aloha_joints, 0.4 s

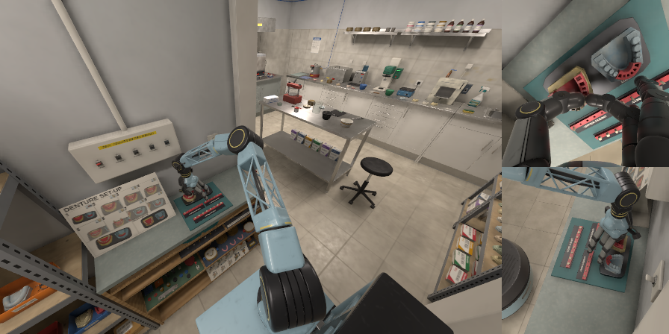R joints 24 68 49 79 125 -58 -19, 852 48 54, 0 0 -100, -57 -82 0, 1, tips 0 -14 157, 30 94 177, 0 10 160, -30 98 175. Torso joints 632. Camera 10 155 914, 63 -44 -64, -57 -82 0
[0.416, 1.185, 0.848, 1.378, 2.180, -1.016, -0.328, 0.00, 0.000, -0.014, 0.157, 0.030, 0.094, 0.177, 0.000, 0.010, 0.160, -0.030, 0.098, 0.175, 0.632]

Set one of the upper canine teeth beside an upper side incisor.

[0.419, 1.173, 0.854, 1.385, 2.185, -1.023, -0.323, 0.05, 0.000, -0.017, 0.157, 0.030, 0.094, 0.177, 0.000, 0.013, 0.160, -0.030, 0.098, 0.175, 0.632]
